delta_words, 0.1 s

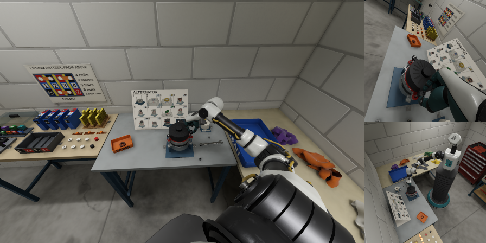R 53 550 542, 2 100 0, -89 1 46, 7, tips 15 31 124, 15 63 126, 7 44 69, -10 39 62, -21 40 55. Base. Head -37 41. Camera 733, 0 66 75, 100 0 0

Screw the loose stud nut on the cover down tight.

R away 1 tipnear 1 ccw 23 tipleft 1 close 1t500501500i500500500m499500502r500500502l500499504 B500500500
